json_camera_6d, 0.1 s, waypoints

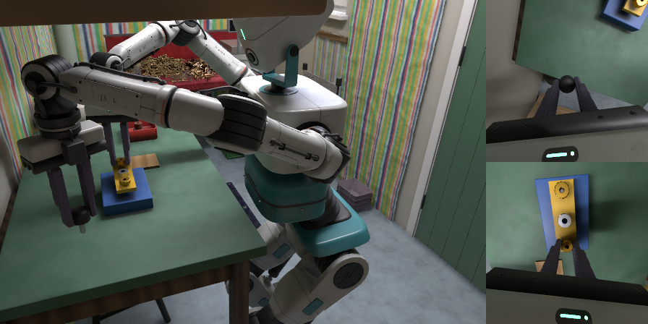R -337 -6 1051, -1 89 46, -99 5 -12, 26. L -307 97 715, -2 89 46, 65 -34 68, 35. Base. Camera 561, 1 -89 -46
{"right": {"position": [-0.337, -0.006, 1.051], "rotation": [0.127, 0.454, -0.882, -0.992, 0.049, -0.118], "gripper": 0.026}, "left": {"position": [-0.307, 0.097, 0.715], "rotation": [-0.758, -0.312, 0.573, 0.652, -0.339, 0.678], "gripper": 0.035}, "base": [0.000, 0.000, 0.000]}

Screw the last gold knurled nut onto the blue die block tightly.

{"right": {"position": [-0.337, -0.005, 1.052], "rotation": [0.030, 0.454, -0.890, -0.999, 0.004, -0.031], "gripper": 0.015}, "left": {"position": [-0.308, 0.097, 0.715], "rotation": [-0.761, -0.307, 0.572, 0.649, -0.342, 0.680], "gripper": 0.024}, "base": [0.000, 0.000, 0.000]}
